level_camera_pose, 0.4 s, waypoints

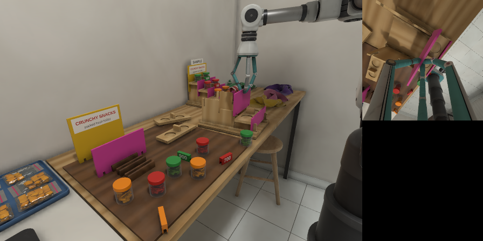R 267 199 831, -3 100 -2, 78 1 -62, 1, tips 0 -11 199, 3 2 198, -5 3 197. Base. Camera 370, -2 36 93, 100 6 0
R567550458497600498578501438001t500500500i500500500m500500500 B500500500

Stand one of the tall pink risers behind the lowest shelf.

R567553458497600498578501438009t500516494i486485492m515491493
